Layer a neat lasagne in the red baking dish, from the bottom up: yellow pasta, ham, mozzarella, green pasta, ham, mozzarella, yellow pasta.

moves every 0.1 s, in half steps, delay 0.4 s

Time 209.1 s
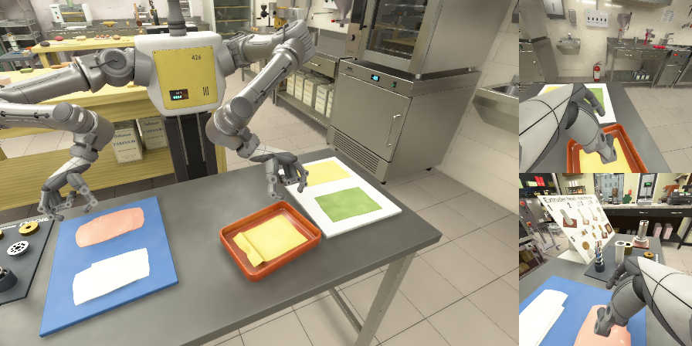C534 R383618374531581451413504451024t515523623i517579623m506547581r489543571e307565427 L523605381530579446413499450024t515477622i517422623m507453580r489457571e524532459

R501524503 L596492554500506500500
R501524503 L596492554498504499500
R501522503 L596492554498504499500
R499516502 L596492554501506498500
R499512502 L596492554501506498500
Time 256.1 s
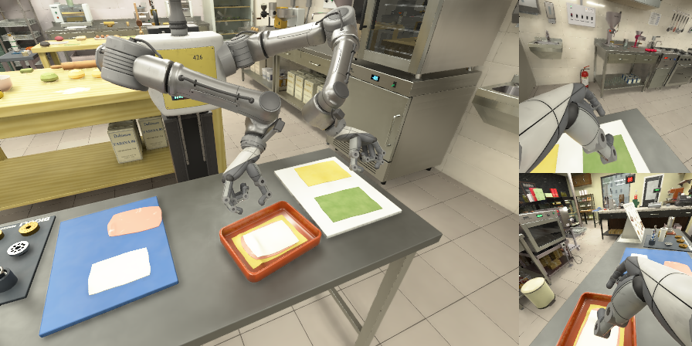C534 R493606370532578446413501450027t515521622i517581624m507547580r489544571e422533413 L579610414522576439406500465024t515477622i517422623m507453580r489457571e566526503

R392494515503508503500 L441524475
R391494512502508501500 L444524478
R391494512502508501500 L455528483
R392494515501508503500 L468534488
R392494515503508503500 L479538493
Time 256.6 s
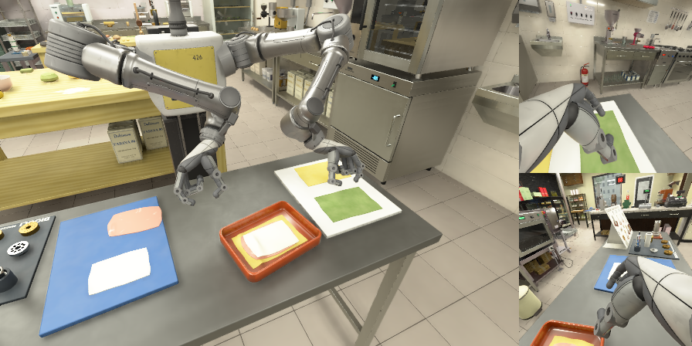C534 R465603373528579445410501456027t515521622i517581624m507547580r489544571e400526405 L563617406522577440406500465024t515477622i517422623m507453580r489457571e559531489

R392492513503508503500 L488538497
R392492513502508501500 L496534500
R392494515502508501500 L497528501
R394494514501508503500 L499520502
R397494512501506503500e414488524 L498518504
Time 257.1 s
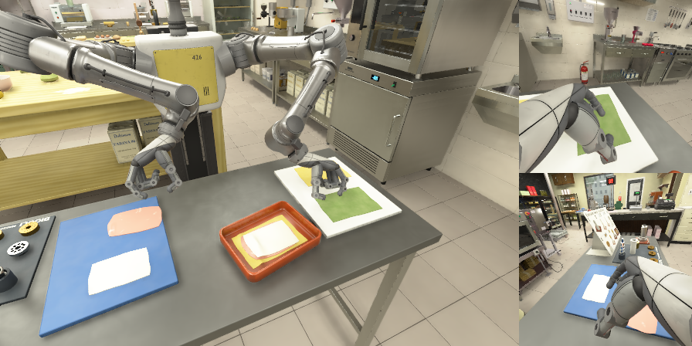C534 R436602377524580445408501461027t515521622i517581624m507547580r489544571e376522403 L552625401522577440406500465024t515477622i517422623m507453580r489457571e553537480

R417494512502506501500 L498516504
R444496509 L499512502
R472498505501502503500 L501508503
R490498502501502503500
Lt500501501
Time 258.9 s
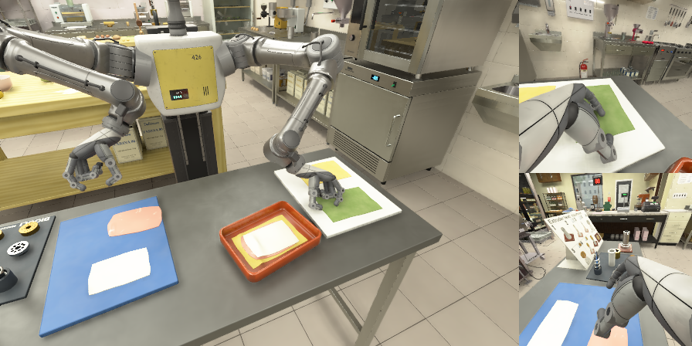C534 R400600381519581444405500469027t515521622i517581624m507547580r489544571e345518410 L551634401522577440406500465023t515477622i517422624m507453580r489457571e552544478

L508502506t501496500i500504500
L508502506t501496500i500504500
L508502506t500496501i500504501
L507502505t500496501i500504501
L507502505t500496501i500504501
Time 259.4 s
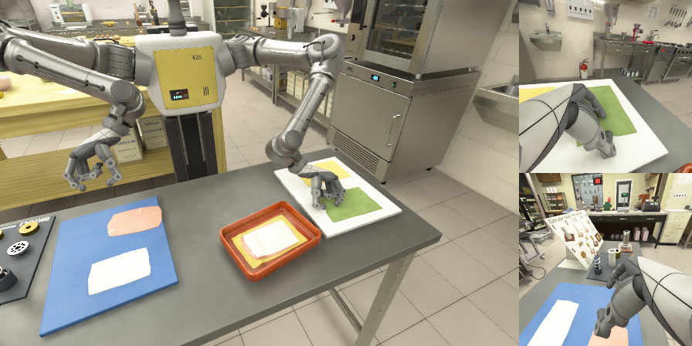C534 R400600381519581444405500469027t515521622i517581624m507547580r489544571e344518410 L553634402522577440406500465014t516471622i518429623m507453580r489457571e553543479

L508502506t501495500i501505500
L508502506t501495500i501505500
L507502505t501495500i501505500
L505500504t501495500i500505500
Lt501495500i500505500
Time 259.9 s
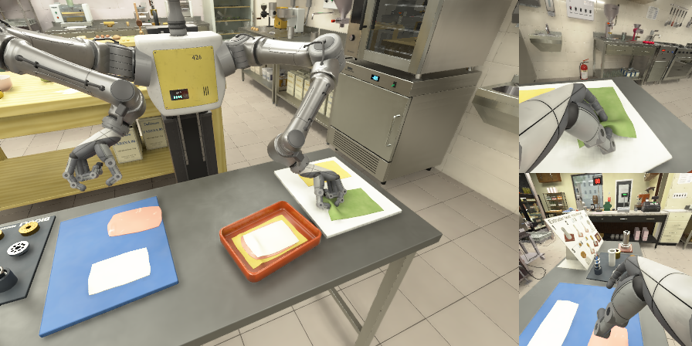C534 R400600381519581444405500469027t515521622i517581624m507547580r489544571e344518410 L555634402522577440406500465005t517465622i519436624m507453580r489457571e554543479

Lt501495500i500505499
L501502503t500497499i500503499
Lt501493497i501506497m500500498r500499499
L501500503t501489496i502510495m500500496r500500497
L501488503t501488496i502510495
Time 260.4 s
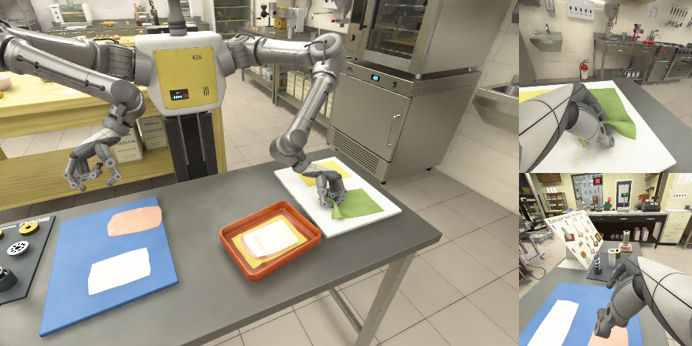C534 R400600381519581444405500469027t515521622i517581624m507547580r489544571e344518410 L556634403522577440406500465000t518460623i519442624m507453580r489457571e554543480

L499474502t501489496m500500497r500500497
L497456501t501489496m500500497r500500497
L496442500t501489496m500500497r500500497
L492426499t501489496m500500497r500499497
L488414497t501490496m500500497r500499497
L487408495t501490496m500500497r500499497
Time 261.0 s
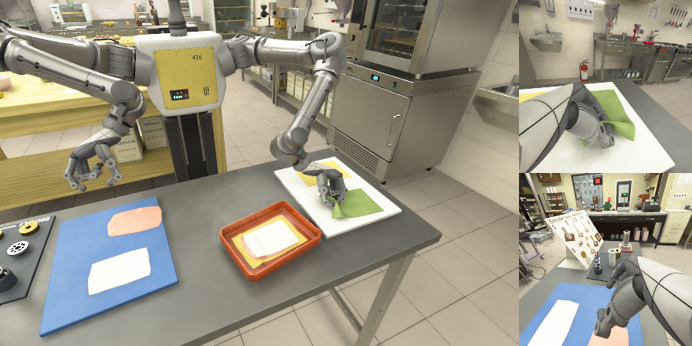C534 R400600381518581445405500469027t515521622i517581624m507547580r489544571e344518410 L557632403522577440406500465000t518459623i519442625m507453576r489457568e555542481

L485406494t501490496m500500497r500499497
L485408494t501490496m500500497e490448509
L485414494499500502500t501490496m500499498r500499498
L489434495t501490496m500499498r500498499
L494458499t501490496
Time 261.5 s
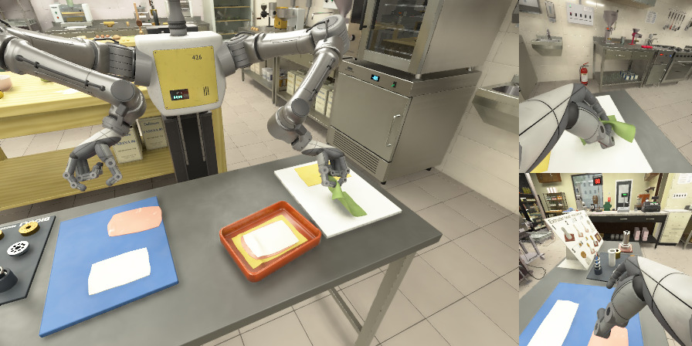C534 R400600381519581444405500469027t515521622i517581624m507547580r489544571e344518410 L554612402522577440406500465000t518459623i519442625m507452571r489456563e555529485

L497480501t501490496
Lt501490496
Lt501490496
Lt501490496
Lt501490496
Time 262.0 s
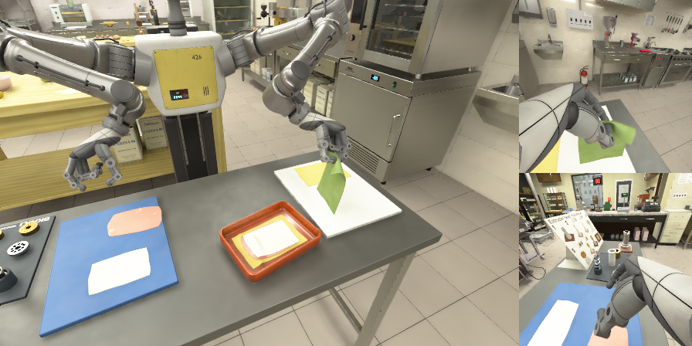C534 R400600381519581444405500469027t515521622i517581624m507547580r489544571e344518410 L551593400522577440406499465000t518459623i519442625m507451568r489453560e554519488

Lt501490496
L501498503t501490496
L502498505t501490496
Lt501490496
Lt501490496
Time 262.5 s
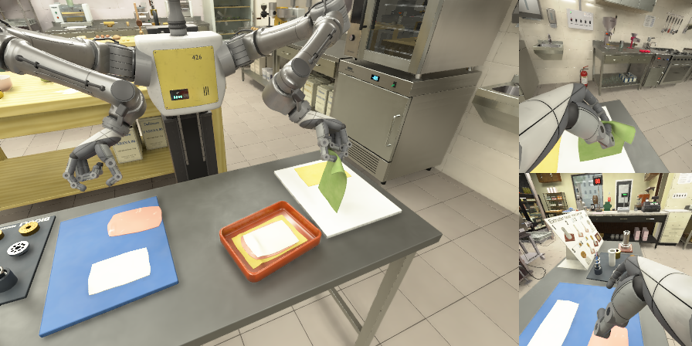C534 R400600381519581444405500469027t515521622i517581624m507547580r489544571e344517410 L551592400522577440406499465000t518459623i519442625m507451567r489453560e554518488

Lt501490496
Lt501490496
Lt501490496
L494498499500498500500t501490496
L480498491500494500500t501490496
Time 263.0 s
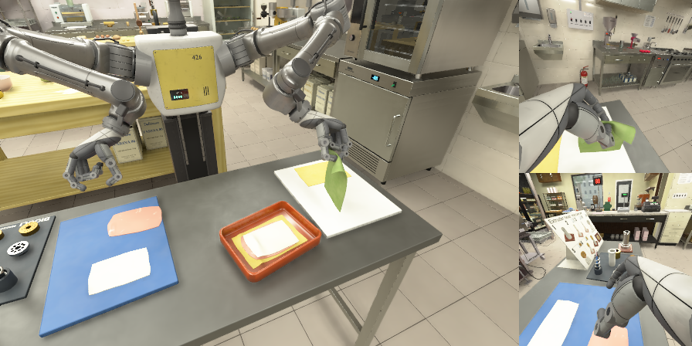C534 R400600381519581444405500469027t515521622i517581624m507547580r489544571e344517410 L551592400522577440406499465000t518459623i519442625m507451567r489453560e554518488

L457498479500488500500t501490496
L430498466500480500500t501490496
L411502458499476497500t501490496
L408508456499474497500t501490496
L422518463500478500500t501490496
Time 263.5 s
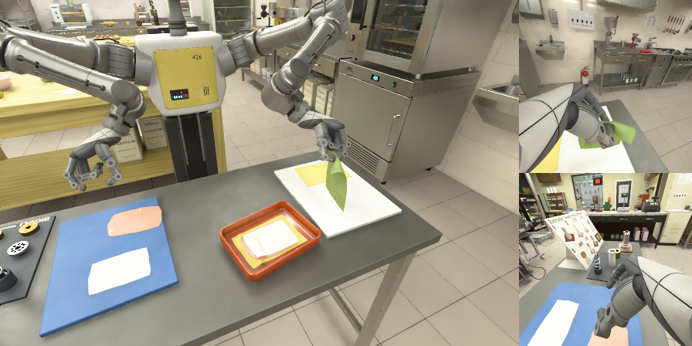C534 R400600381518581444405500469027t515521622i517581624m507547580r489544571e344517410 L550592400523577440407499464000t518459623i519442625m507451567r489453560e553518486

L451538477500488500500t501490496
L472552488t501490496
L481554490t501490496
L472550484t501490496
L458542476t501490496
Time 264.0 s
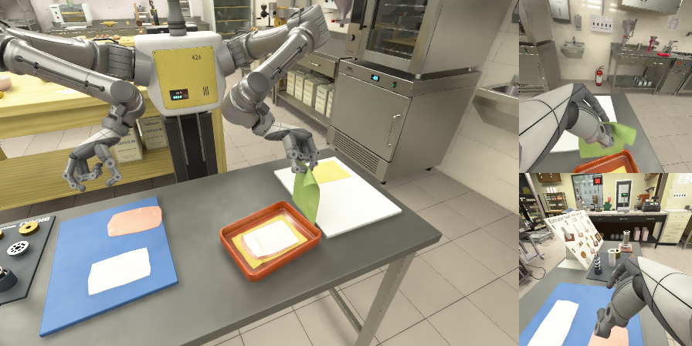C534 R400600381519581445405500469027t515521622i517581624m507547580r489544571e345517410 L529594389535577446416500445000t518459623i519442625m507451567r489453560e533524466

L448536469t501490496
L447532466t501490496
L451532468t501490496
L457534473t501490496
L458536476t501490496
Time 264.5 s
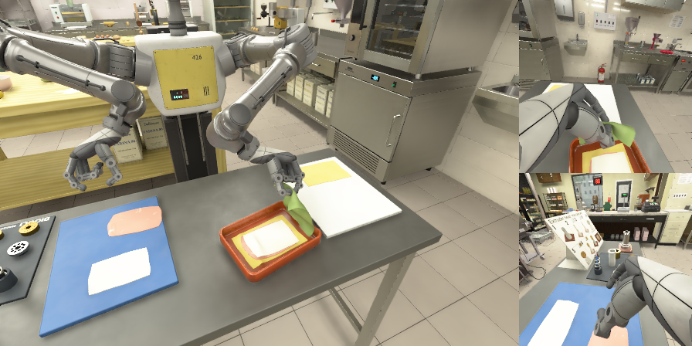C534 R400600381518581444405500469027t515521622i517581624m507547580r489544571e345517410 L520608383536577447417500444000t518459623i519442624m507451567r489453560e524535458

L458538476t501490496
L462536477t501490496
L468530482t501490496
L479518489t501490496
L491508496t501490496
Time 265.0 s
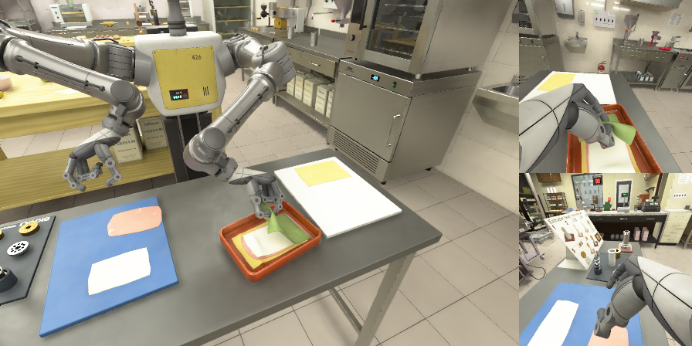C534 R400600381519581444405500469027t515521622i517581624m507547580r489544571e345517410 L507618374536577447417500444000t518459623i519442624m507451567r489453560e509545451

Lt501490496
Lt501490496
Lt501490496
Lt501490496
Lt501490496
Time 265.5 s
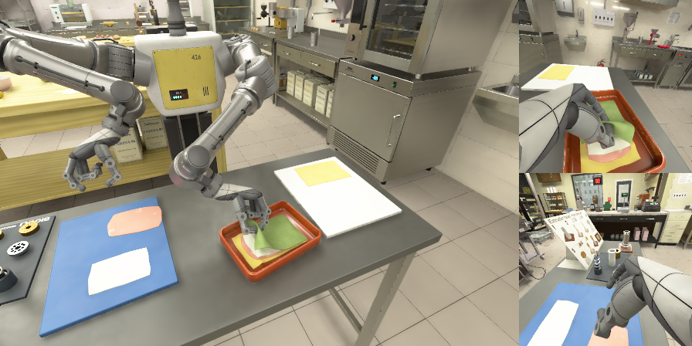C534 R400600381519581445405500469027t515521622i517581624m507547580r489544571e345517410 L500625369536577447417500444000t518459623i519442624m507451567r489453560e498553448

L503496503t501490496
Lt501490496
Lt501490496
Lt501490496
Lt501490496
Lt501490496
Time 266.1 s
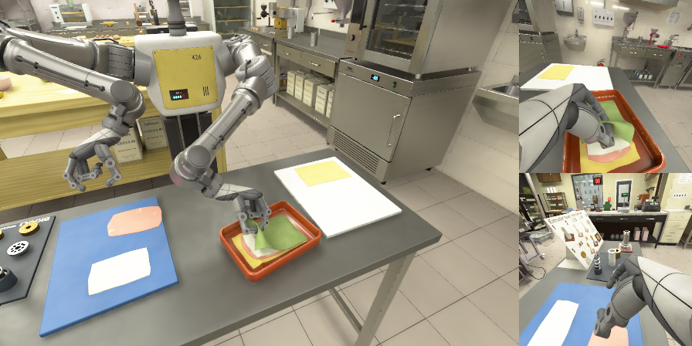C534 R400600381519581445405500469027t515521622i517581624m507547580r489544571e345517410 L500625369536577447417500444000t518459623i519442624m507451567r489453560e499552448

R501502503 Lt500495497i501505496m500500502r500501501
R500510504 Lt499506499i499492498m500502507r500503506
R502514505 L501496503t498516500i498482499m499500509r500502506
R502514505 L501494503t497518500i497480500m500501506r500503508
R502518505 L501482503r500501506
R501526507 L500468504t499505500i499495500m500501505
R501532507 L506442511499504502500
R501536507 L514420519501506503500
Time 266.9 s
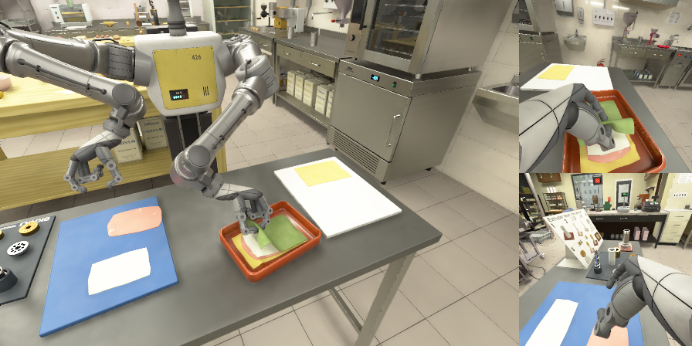C534 R400602381519581444405500469027t515521622i517581624m507547580r489544571e345519410 L500625369536577447417500444005t517465622i519434623m507453574r489456565e499552448

R501538509501498498500 L533422540502506501500
R501536507 L549440562502506501500
R501534507 L562462579502506501500
R502532505 L570480586504506502500
R501532507e519520491 L573490588504504502500
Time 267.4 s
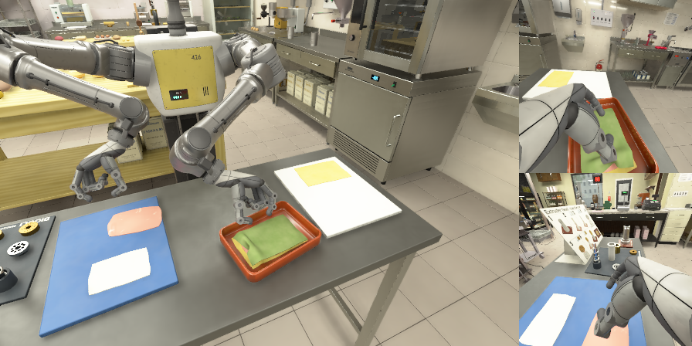C534 R400610382519581445405500469027t515521622i517581624m507547580r489544571e348524407 L501614371534577446416499446024t515477622i517421623m507453580r489457571e504543450

R499532506 L573494588502504501500
R500530504 L571494589503504499500
R500528504 L570492591504504500500
R501526503 L571492589504504502500
R501524503 L571494589504506502500
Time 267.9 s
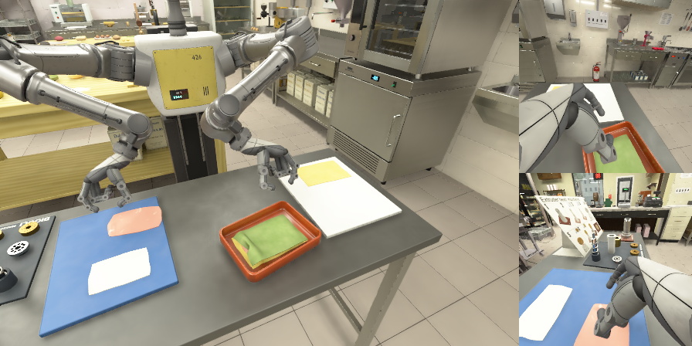C534 R400620383520581445405501468027t515521622i517581624m507547580r489544571e351530404 L517604390530578445413499451024t515477622i517421623m507453581r489457571e529529462

R501520503 L571492589
R499518502 L571492589502504501500
R499516502 L570492586502506501500
R501512503 L569492588503506499500
R501510503 L569492588503504499500e543484603
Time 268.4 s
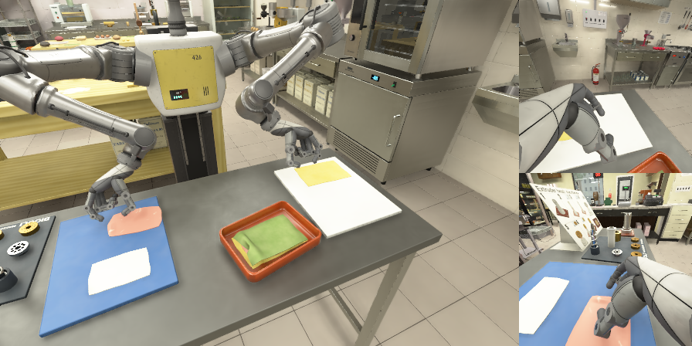C534 R401628383520581445405501468027t515521622i517581624m507547580r489544571e354535403 L536603414526579444410499456024t515477622i517421623m507453581r489457571e550522481

R499510502 L570492586502504501500
R497510501 L568492586502504501500
R499508502 L564492584502504501500
R499506502 L550492567502504501500
R499506502 L533494545
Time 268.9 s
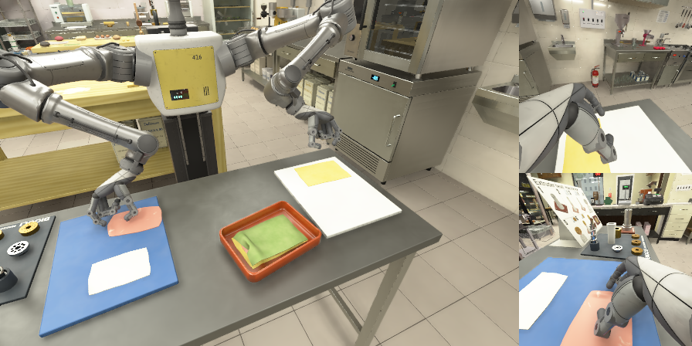C534 R401632383520581445405501468027t515521622i517581624m507547580r489544571e355539402 L555601437523580444408500461024t515477622i517421623m507453581r489457571e565517509

R497508501 L517496522
L504498506501500498500
hold
Rt500498501
hold
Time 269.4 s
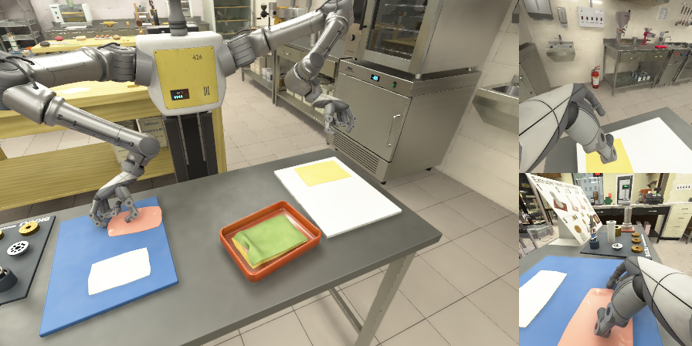C534 R401634383520581445405501468026t515522622i517581624m507547580r489544571e356540402 L569599456520580444406499465024t515477622i517421623m507453581r489457571e572517538

hold
hold
Rt500498502 L494496498
hold
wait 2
R501506503t500501501i500498500
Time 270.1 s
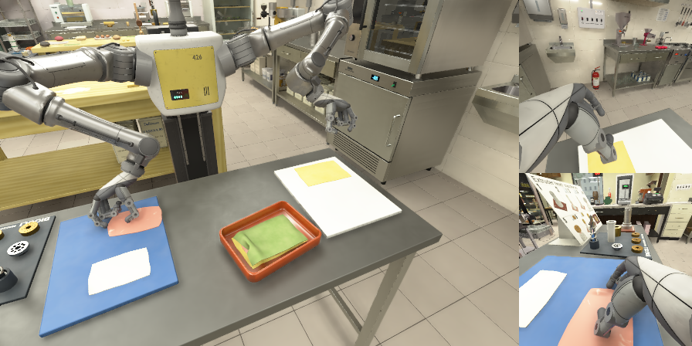C534 R401634383520581445405501468026t515522621i517581623m507547580r489544571e356540402 L570599457520581444406500465024t515477622i517421623m507453581r489457571e572517539

R505504504t501504500i501495500
R505504504t501505500
R505502504i501495500
R505502504t500504501i500495500
R506502502t500503501
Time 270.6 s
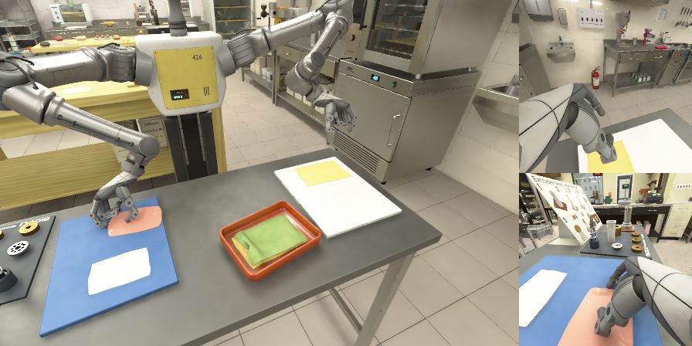C534 R401634383520581445405502468024t515523622i517580623m507547580r489544571e356540402 L570599456520581444406500465024t515477622i517421623m507453581r489457571e572517539

R506502502t500503501i500496500
R504502502t501504501i501496501
R504502502i501495501
R506502502t500504501i500495500
R506502502t501504501i500494500
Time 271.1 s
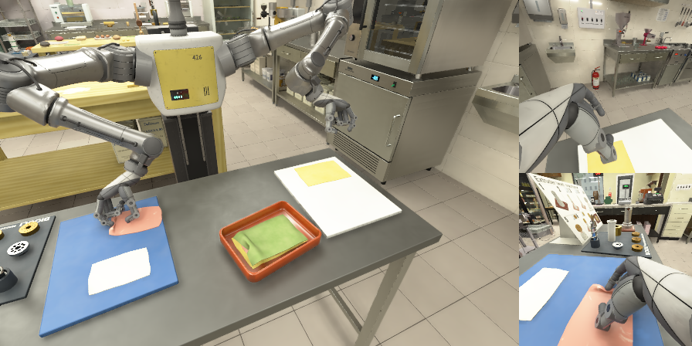C534 R403634384520581445405501468013t516530622i518573623m507547580r489544571e358541401 L570599456520581444406500465024t515477622i517421623m507453581r489457571e572517539

R506502502t500504501i500494500
R506502502t501504500i501495500
R503502503t501504500i501494499
R503500503t501504500i501494499
Rt500504501i500494500
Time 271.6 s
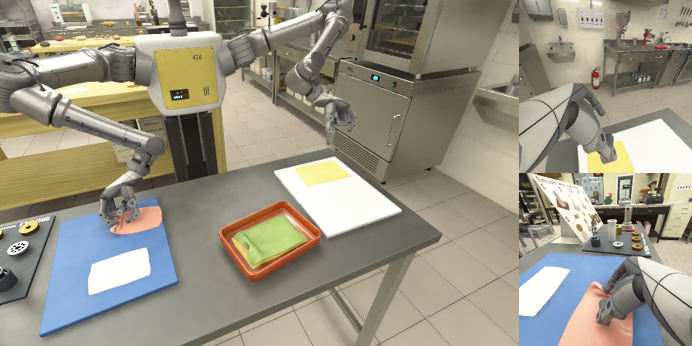C534 R405634385520581445405501468003t517537622i518566624m507547580r489544571e359541401 L570599456520581444406500465024t515477622i517421623m507453581r489457571e572517539

R502500501t500504501i500494500
Rt500501500i500498499
Rt501505498i501493497r500500499
Rt501509496i502489495m500500497r500500497
Rt501511496i502487494
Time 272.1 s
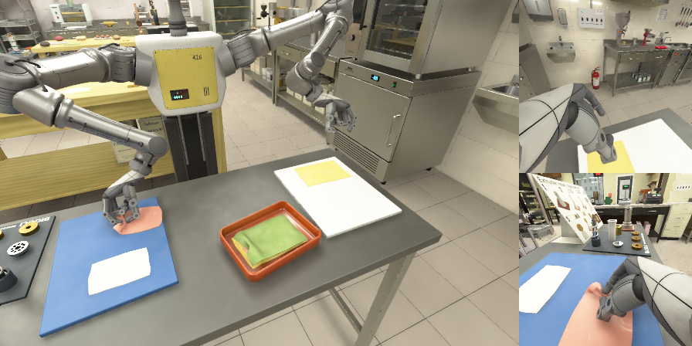C534 R406634385520581445405501468000t518541623i519562625m507547580r489544571e361542400 L570599456520581444406500465024t515477622i517421623m507453581r489457571e572517539

Rt501510496m500500496r500500497
R497486501t501510497m500500497r500500497
R499470502t501510497m500500497r500500497
R502452501t501507497i502492496m500500497r500500497
R506436502t500505498i501494497m500500497r500501497e494454508
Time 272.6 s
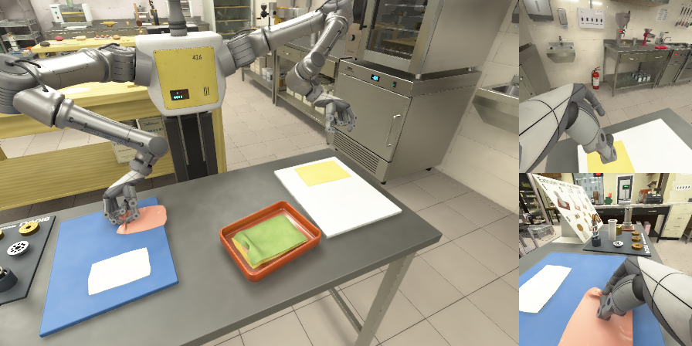C534 R406634385520581445405501468000t518543622i519560624m507547577r489544569e361542400 L570599456520581444406500465024t515477622i517421623m507453581r489457571e572517539

R510418502m500500497r500501497e497442512
R514406502m500501498r500501498
R519400502t500506498i501493497r500501499
R520402500t501507497i502492496m500501499r500501499
R515422500t501508497i502491496m500501498r500501499
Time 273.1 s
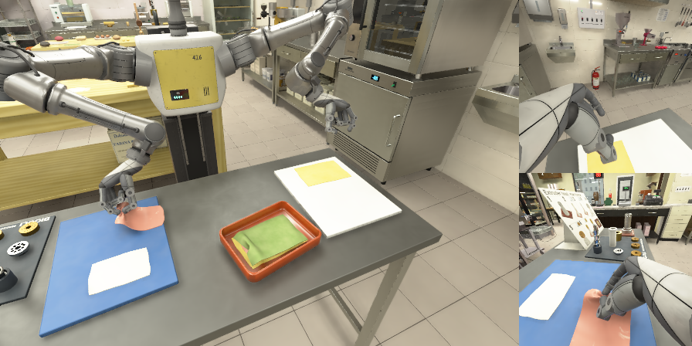C534 R407623385520581445405501468000t518543622i519560625m507547572r489544564e359535402 L570599456521581444406500465024t515477622i517421623m507453581r489457571e572517539

R508448501t501509497i502490495r500501499
R504474502t501510497r500501499
R500492500497500501500t501510496i501489494m500500499
Rt501508497i501490495r500500499
Rt500506498i501493497
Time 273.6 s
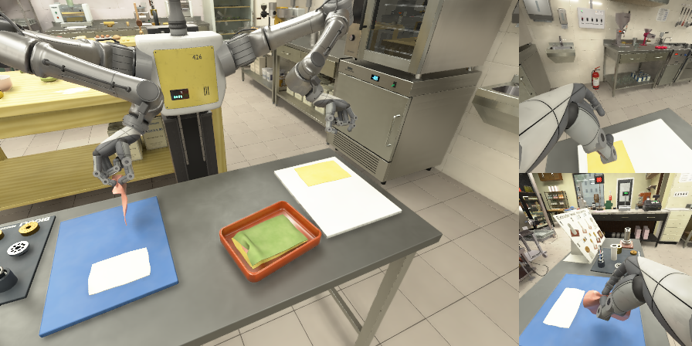C534 R412599385520581445405501468000t518543622i520560625m507548569r489546562e356519406 L570599456520581444406500465024t515477622i517421623m507453581r489457571e572517539

Rt500505498i501494497m500500501r500499501
Rm500500502
Rr500499502
R495500502m500500502
hold
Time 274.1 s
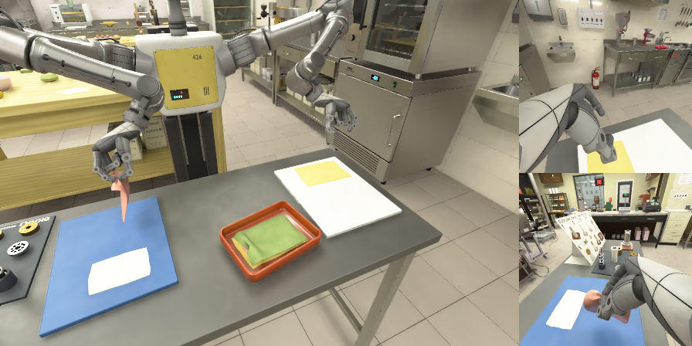C534 R412597385519581444405500468000t518543623i519560625m507548568r489547560e356518407 L570599456520581444406500465024t515477622i517421623m507453581r489457571e572517539

Rr500500501
hold
hold
hold
R514498502
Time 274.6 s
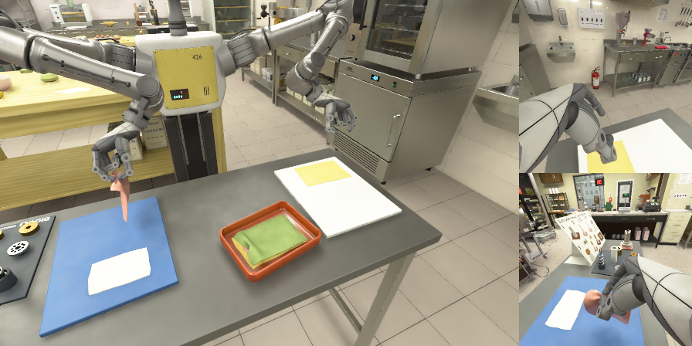C534 R412598385519581444405500468000t518543623i519560625m507548570r489545563e356518407 L570599456520581444406500465024t515477622i517421623m507453581r489457571e572517539

R534498502500498500500e535494493
R565498501500494500500e571480496
R589498501500492500500e593482496
R601496502500492500500e596496495
R604496501501492498500
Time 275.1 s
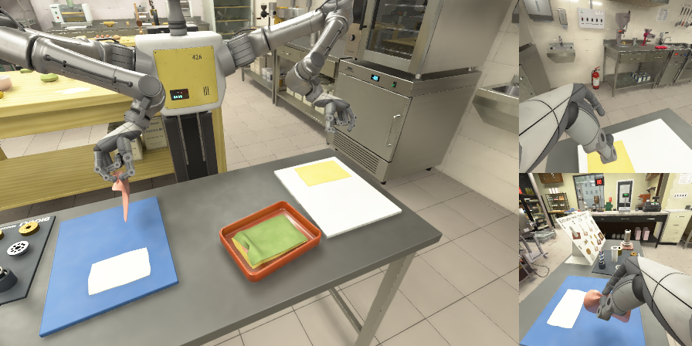C534 R414597385519581444405500468000t518543623i519560625m507548571r489545563e357518407 L570599456521581444406500465024t515477622i517421623m507453581r489457571e572517539

R602496500501492498500t501507498i502493497r500500499
R601496502500492500500t501507497i502492496m500500499
R603496503498492499500t501508497i502491496m500500498r500501498
R604496501499490497500t501509497i501490495
R604498501499490497500t501510496i501489494m500500498r500501498
